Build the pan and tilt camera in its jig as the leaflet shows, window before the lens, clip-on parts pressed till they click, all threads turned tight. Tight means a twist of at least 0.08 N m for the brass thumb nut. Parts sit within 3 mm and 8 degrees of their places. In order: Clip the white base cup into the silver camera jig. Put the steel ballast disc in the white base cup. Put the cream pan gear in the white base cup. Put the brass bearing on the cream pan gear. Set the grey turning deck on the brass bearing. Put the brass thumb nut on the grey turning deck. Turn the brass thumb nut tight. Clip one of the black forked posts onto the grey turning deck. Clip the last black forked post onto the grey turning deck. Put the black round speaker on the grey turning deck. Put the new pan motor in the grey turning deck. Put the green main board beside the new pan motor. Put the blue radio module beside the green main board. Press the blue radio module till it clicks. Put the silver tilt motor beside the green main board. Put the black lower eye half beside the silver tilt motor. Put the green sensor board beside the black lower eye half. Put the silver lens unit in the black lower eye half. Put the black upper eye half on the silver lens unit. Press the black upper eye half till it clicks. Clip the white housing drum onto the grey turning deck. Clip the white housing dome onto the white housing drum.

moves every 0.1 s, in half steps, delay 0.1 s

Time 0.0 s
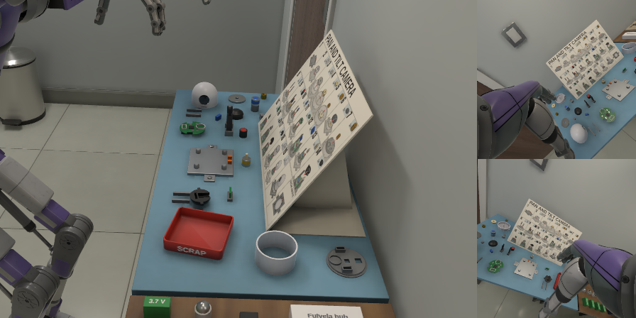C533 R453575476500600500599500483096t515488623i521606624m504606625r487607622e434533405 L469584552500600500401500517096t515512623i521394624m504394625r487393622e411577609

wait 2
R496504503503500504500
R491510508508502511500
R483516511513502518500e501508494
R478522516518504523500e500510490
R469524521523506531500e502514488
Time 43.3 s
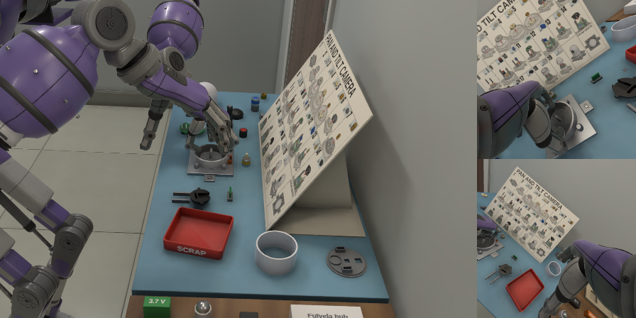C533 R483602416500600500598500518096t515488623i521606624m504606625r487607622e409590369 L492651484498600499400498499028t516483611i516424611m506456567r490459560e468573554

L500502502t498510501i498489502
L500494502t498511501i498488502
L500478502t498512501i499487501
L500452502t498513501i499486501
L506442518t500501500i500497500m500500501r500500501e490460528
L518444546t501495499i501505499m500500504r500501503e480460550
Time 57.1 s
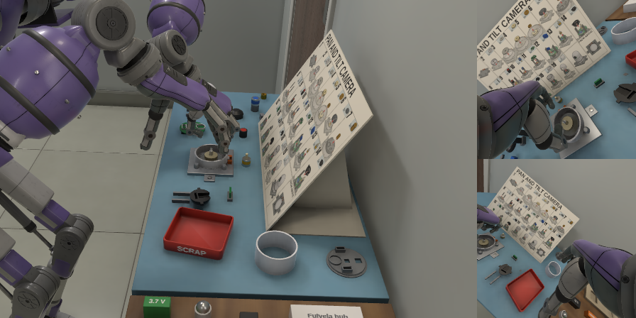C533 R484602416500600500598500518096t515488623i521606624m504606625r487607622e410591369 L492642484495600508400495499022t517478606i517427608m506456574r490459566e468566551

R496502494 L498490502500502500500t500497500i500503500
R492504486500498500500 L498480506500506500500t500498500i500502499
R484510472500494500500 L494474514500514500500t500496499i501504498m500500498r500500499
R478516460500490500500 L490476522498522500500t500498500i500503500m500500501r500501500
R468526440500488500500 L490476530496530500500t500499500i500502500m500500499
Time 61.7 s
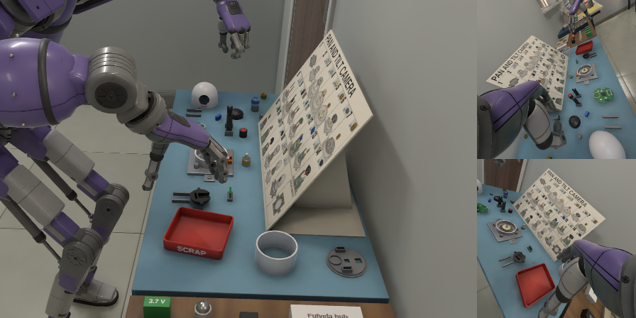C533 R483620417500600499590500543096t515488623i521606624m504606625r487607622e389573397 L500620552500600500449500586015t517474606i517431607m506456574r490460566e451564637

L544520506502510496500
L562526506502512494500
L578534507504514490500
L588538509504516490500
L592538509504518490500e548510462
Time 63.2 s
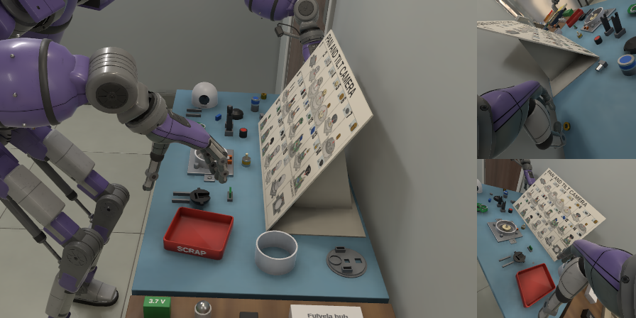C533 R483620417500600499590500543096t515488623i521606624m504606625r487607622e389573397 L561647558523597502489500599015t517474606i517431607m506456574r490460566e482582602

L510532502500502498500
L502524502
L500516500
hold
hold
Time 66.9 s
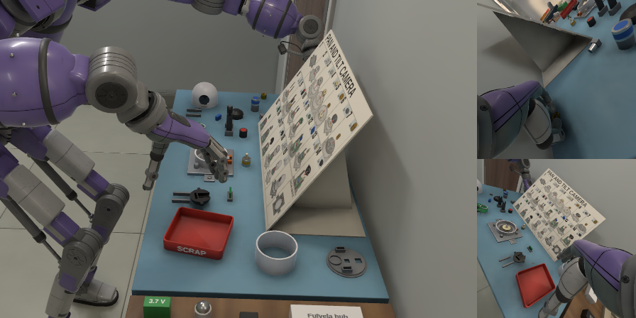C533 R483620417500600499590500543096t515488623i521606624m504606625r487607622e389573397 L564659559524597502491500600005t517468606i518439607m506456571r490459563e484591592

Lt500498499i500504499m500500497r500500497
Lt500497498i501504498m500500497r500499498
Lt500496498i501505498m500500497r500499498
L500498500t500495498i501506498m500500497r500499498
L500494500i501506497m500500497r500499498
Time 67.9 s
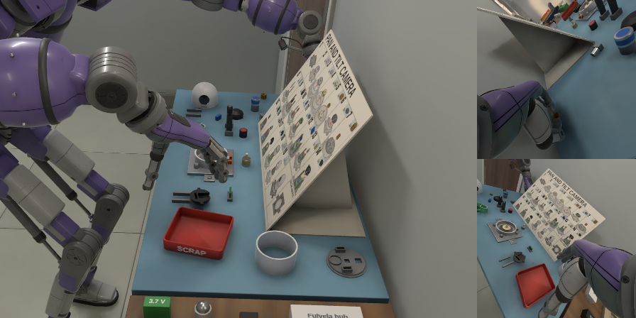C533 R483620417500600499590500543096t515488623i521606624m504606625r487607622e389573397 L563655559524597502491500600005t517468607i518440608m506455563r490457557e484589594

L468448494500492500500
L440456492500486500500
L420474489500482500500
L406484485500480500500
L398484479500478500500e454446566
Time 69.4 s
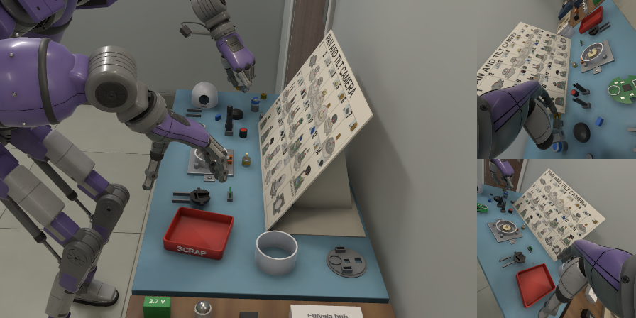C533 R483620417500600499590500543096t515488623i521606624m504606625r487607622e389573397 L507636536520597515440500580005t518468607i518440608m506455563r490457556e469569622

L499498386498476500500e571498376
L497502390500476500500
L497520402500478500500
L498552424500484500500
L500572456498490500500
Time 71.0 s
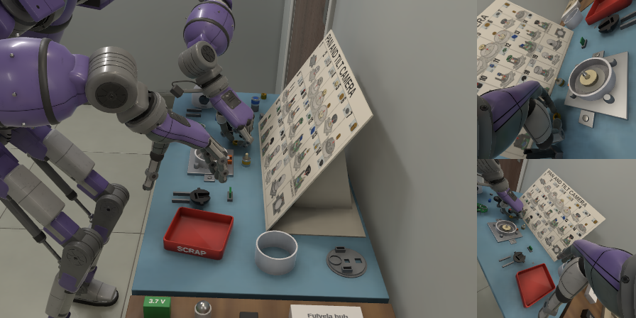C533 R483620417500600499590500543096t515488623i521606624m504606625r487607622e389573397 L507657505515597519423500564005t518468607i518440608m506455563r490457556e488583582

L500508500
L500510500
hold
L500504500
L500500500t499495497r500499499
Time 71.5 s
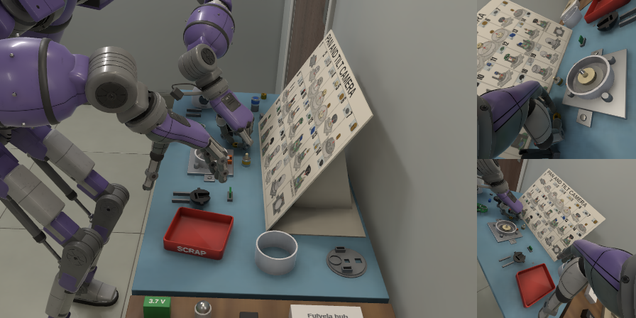C533 R483620417500600499590500543096t515488623i521606624m504606625r487607622e389573397 L507658505515597519423500564005t518468607i518440608m506455563r490457556e488584582

hold
hold
hold
hold
hold
L500500502t501497498i501504498
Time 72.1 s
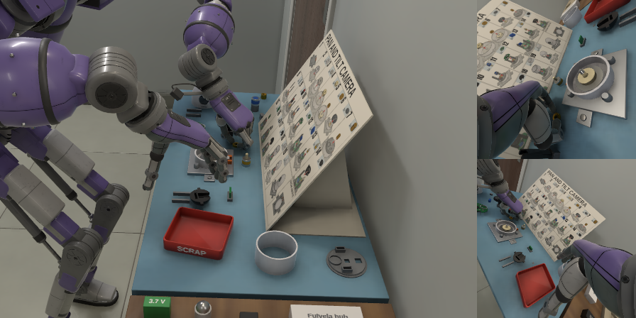C533 R483620417500600499590500543096t515488623i521606624m504606625r487607622e389573397 L507658505515597519423500564005t517468607i518440608m506455563r490456556e488584582

Lt500499500i500501500
Lt500501500i500499500
Lt500502500i500498500
Lt500503500i500497500
Lt500505500i499495500m500501503r500501502
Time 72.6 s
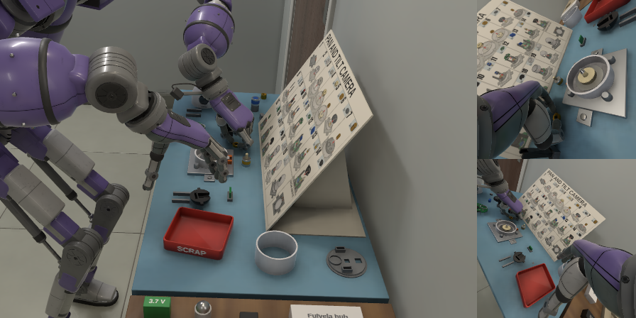C533 R483620417500600499590500543096t515488623i521606624m504606625r487607622e389573397 L507658505515597519423500564008t517470607i518438608m506455563r490456556e488584582

Lt500503500m500500506r500501505
Lm500500506r500501505
Li500499500m500500506r500501505
Lm500501505r500501505
L500498500m500501504r500502504
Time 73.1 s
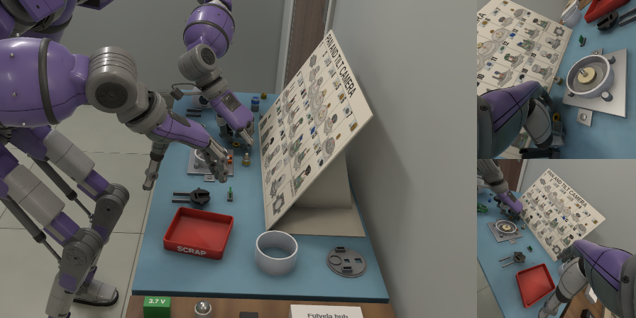C533 R483620417500600499590500543096t515488623i521606624m504606625r487607622e389573397 L507658505515597519423500564013t517473607i517434608m506456572r490458563e488584582

L500492500r500501503
L500484500
L500470500498500502500
L500466500494500504500
L502476500486500510500
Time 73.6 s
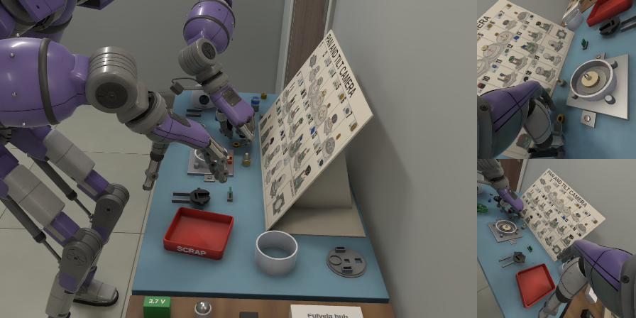C533 R483620417500600499590500543096t515488623i521606624m504606625r487607622e389573397 L507653505514598517423500564012t517473607i517434608m506457574r490459566e488581584

L500494502482500516500
L500504502482500516500
L500508502484500514500
L502506500488498510500
L502504500492498506500
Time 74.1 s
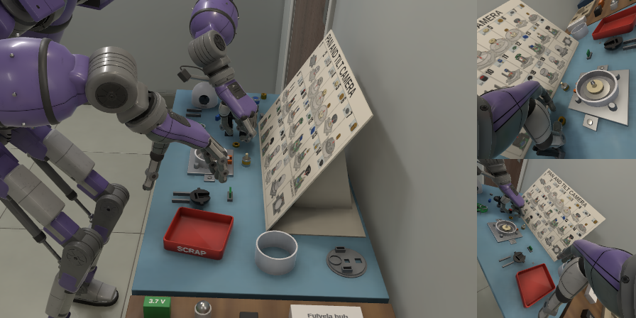C533 R483620417500600499590500543096t515488623i521606624m504606625r487607622e389573397 L506653504502600503423500564012t517473607i517434608m506457574r490459566e486583592

L500504500496500504500
hold
L500500500498500500500
hold
hold
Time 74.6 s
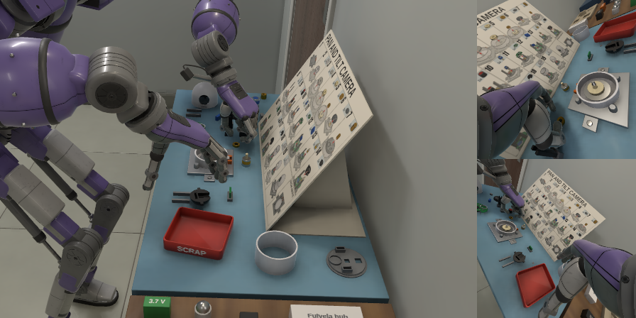C533 R483620417500600499590500543096t515488623i521606624m504606625r487607622e389573397 L506654504501600500423500563012t517473607i517434608m506457574r490459566e485584593

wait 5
L498500498
hold
hold
hold
L500512502t501501500i500498500e500500500
L500522502500502502500
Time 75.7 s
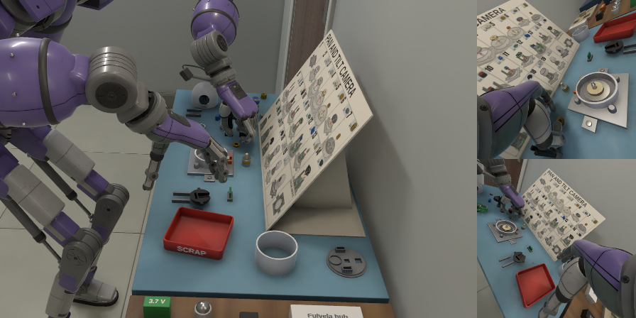C533 R483620417500600499590500543096t515488623i521606624m504606625r487607622e389573397 L506654504501600500423500563013t517473607i517434608m506457574r490459566e485584593

L500524500t500501500
L500518500
L500514500
L500510500
hold
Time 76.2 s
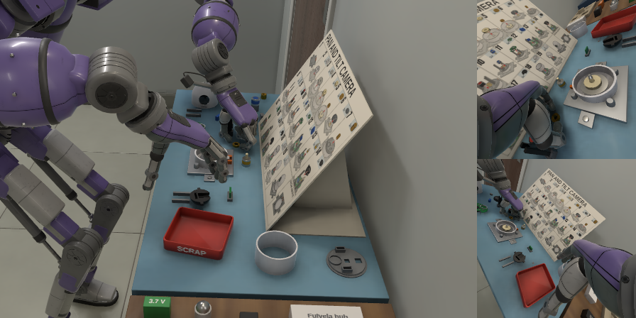C533 R483620417500600499590500543096t515488623i521606624m504606625r487607622e389572397 L506659504500600500423500564015t517474607i517432608m506457574r490459566e485586592

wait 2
Lt500495500i500505500
hold
Li500505500
Li501505500
Li501505500
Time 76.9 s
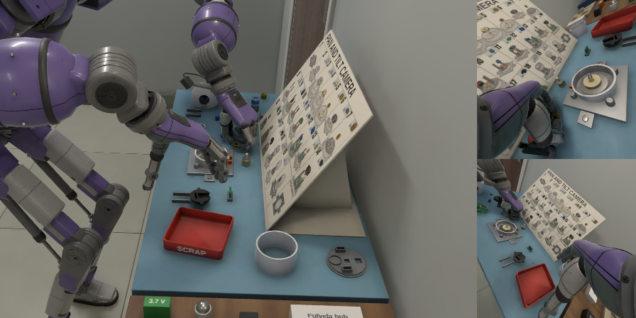C533 R483620417500600499590500543096t515488623i521606624m504606625r487607622e389572397 L506659504500600500423500564008t517469607i518437608m507457574r490459566e485586592

Lt501498500i501505500
Lt501500500i500501500
Lt500499498i500502498
Lt500496497i500504497m500500497r500500497
Lt500494497i501505497
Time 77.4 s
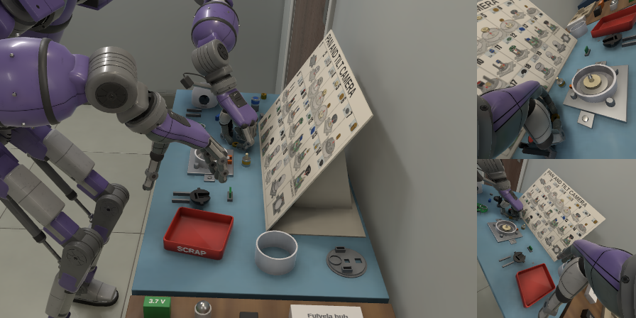C533 R483620417500600499590500543096t515488623i521606624m504606625r487607622e389572397 L506659504500600500423500564006t518469606i518440608m507457574r490459566e485586592

Lt500496498i501505498m500500497r500500497
Lt500499499i501503499m500500497r500500497
Lm500500497
Lm500500497r500500497
Lm500499498r500499498
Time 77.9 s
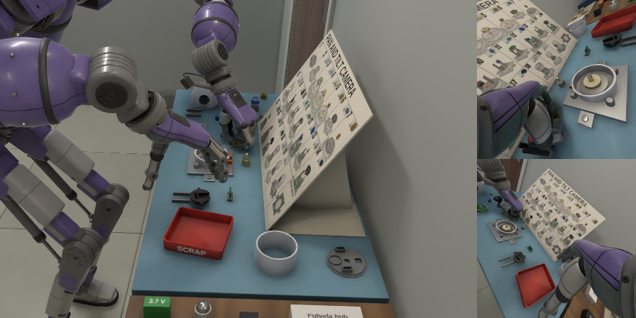C533 R483620417500600499590500543096t515488623i521606624m504606625r487607622e389572397 L506659504500600500423500564005t518468606i519440608m507457569r490459561e485586592

L500498500
L500494500
L500490500
L500488500
L500482500
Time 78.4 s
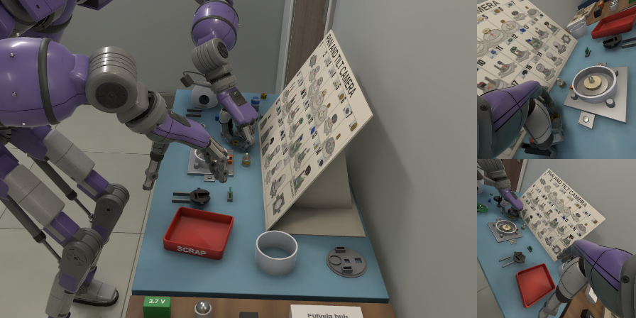C533 R483620417500600499590500543096t515488623i521606624m504606625r487607622e389572397 L506657504500600500423500564006t518468606i519440608m507456567r490458559e485586592

L500476500
L500462500
L498444498e504460502
L488438484500502500500
L472444460500504500500
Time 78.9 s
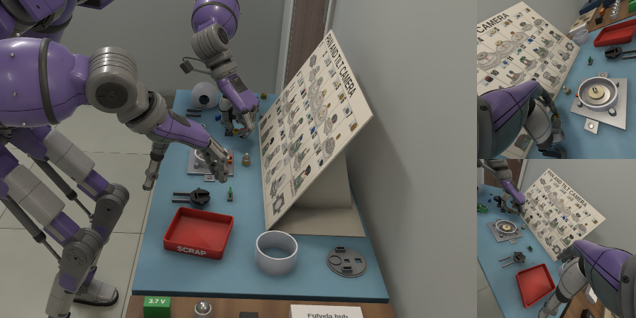C533 R483620417500600499590500543096t515488623i521606624m504606625r487607622e389572397 L506648504500600500423500564006t518468606i519440608m507456567r490458559e486581593

L458462438500506502500
L448480426500508500500e514492430
L450498430500508500500e510504428
L456510440500506500500e506512436
L472520460500504500500e504514460
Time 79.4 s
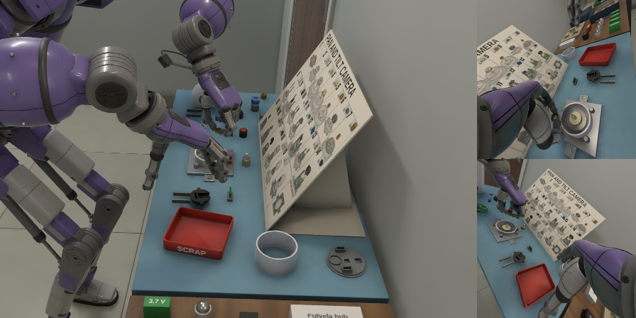C533 R483620417500600499590500543096t515488623i521606624m504606625r487607622e389572397 L494642487500600500427500569006t518468606i519440608m507456567r490458559e489578577

L486526480
L496524494
L500518500498500500500
L502512500
hold
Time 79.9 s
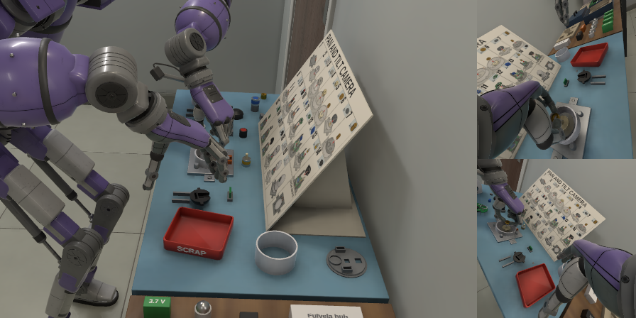C533 R483620417500600499590500543096t515488623i521606624m504606625r487607622e389573397 L492647484500600500428500570006t518468606i519440608m507456567r490458559e489581574

hold
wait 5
L498502500502500500500
L498506500504500498500t499500500i500503498
L500508500
L500510500
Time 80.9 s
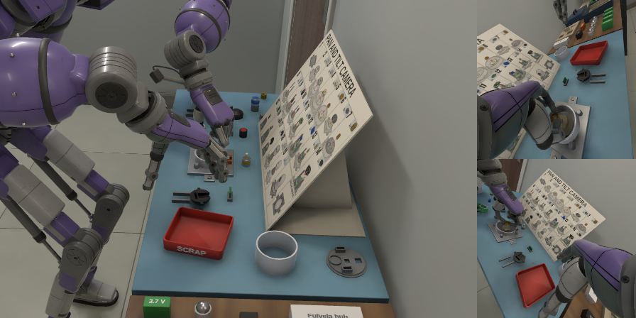C533 R483620417500600499590500543096t515488623i521606624m504606625r487607622e389573397 L492648484501600501428500570006t517469607i518440608m507456567r490458559e489581573

L500510500t500498499i501504499
L500508500
L500508500
L500508500
L500510500
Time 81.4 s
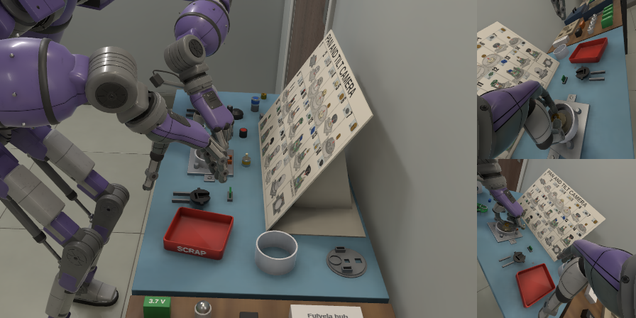C533 R483620417500600499590500543096t515488623i521606624m504606625r487607622e389573397 L492650484501600501428500570006t517469607i519440608m507456567r490458559e489583573

L500510500
L498510500
hold
hold
Lt500498499i501505497
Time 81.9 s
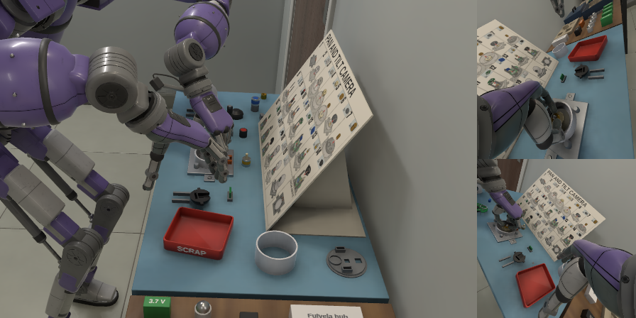C533 R483620417500600499590500543096t515488623i521606624m504606625r487607622e389573397 L492652484501600501428500570005t517468607i519440608m507456567r490458559e488584573

Li500505497
Lt500499500i500502499
L500498500t500501500i500500501
Li500499500
Lt500502500i500498500
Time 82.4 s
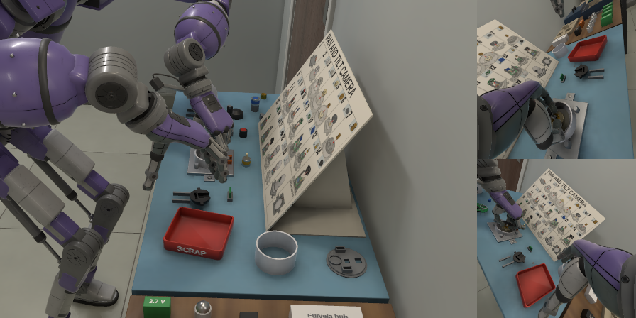C533 R483620417500600499590500543096t515488623i521606624m504606625r487607622e389573397 L492652484501600501428500570006t517469607i518440609m507456567r490458559e488584573

Lt500503500i500497500
Lt500504500i500495500m500500501r500500501
Li499495499m500501504r500501504
Lt500501500i499497499m500501505r500501505
Lm500500505r500501505
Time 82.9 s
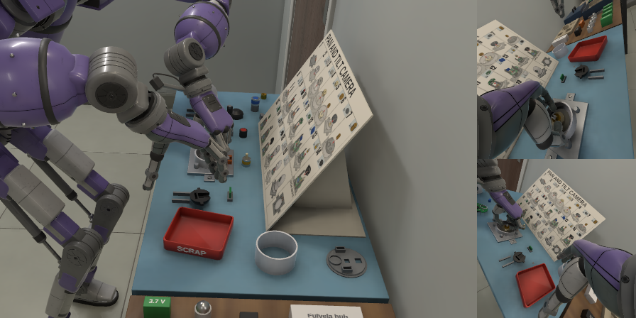C533 R483620417500600499590500543096t515488623i521606624m504606625r487607622e389573397 L492652484501600501428500570013t517473607i518433608m507457570r490459562e488584573

hold
Lm500500502r500500502
hold
L500496500
L500490500
L500474500
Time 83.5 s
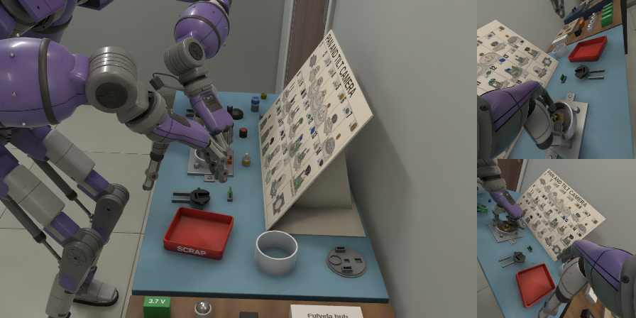C533 R483620417500600499590500543096t515488623i521606624m504606625r487607622e389573397 L492651484501600501428500570013t517473607i517433608m507457574r490460566e489584573

L500456500e504464504
L502444514
L506440538
L508450564
L511464584
